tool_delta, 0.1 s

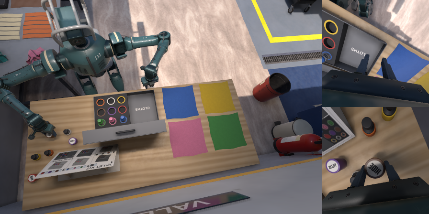R -654 1211 178, -3 97 -26, -99 0 10, 50. L 24 1082 519, 0 100 -2, 91 1 40, 36. Base. Camera 1287, 9 94 32, 99 -10 0

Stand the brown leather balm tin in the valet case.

R495484472501500497495 L500500500 B500500500
